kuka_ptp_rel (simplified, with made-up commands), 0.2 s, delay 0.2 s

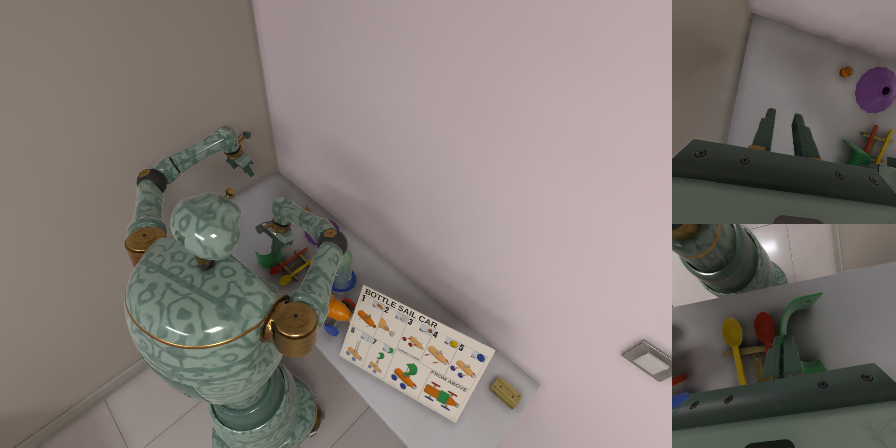R joints 88 -7 -104 64 136 -91 110, 401 104 71, -36 10 -93, 27 96 0, 2. L joints 88 52 -71 81 110 -101 -137, 603 351 222, 27 -7 -96, -26 -96 0, 24. Torso joints 323. Base. Camera -212 -508 1230, 56 31 -76, 48 -87 0

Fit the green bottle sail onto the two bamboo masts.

R: PTP_REL {A1 1.84, A2 0.34, A3 0.49, A4 1.65, A5 0.94, A6 -0.69, A7 1.59}
R: GRIP(4.7)
L: PTP_REL {A1 0.00, A2 0.03, A3 0.00, A4 0.05, A5 0.00, A6 0.00, A7 0.02}
